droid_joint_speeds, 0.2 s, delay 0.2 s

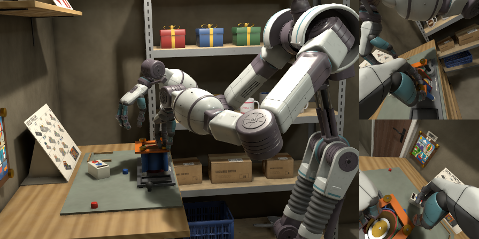R joints 46 24 -23 106 35 -88 6, 719 -138 218, 0 0 -100, 90 43 0, 34, tips 21 31 153, 34 85 155, 9 85 155. L joints 61 37 -64 111 61 -61 -3, 593 -27 149, 3 -2 -100, -40 92 -3, 16, tips 28 -41 153, 34 -80 155, 8 -75 153. Torso joints 546. Base. Camera 656 1652 623, -7 -97 -22, -100 8 -3

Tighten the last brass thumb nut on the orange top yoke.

[0.00, 0.00, 0.00, 0.01, 0.00, 0.00, 0.00, 0.72, 0.000, 0.000, 0.000, 0.000, 0.000, 0.000, 0.000, 0.000, 0.000, 0.08, -0.02, -0.03, -0.14, 0.42, -0.04, -0.66, 1.00, -0.006, 0.000, 0.000, 0.000, 0.000, 0.000, 0.000, 0.000, 0.000, 0.000, 0.000, 0.000, 0.00]
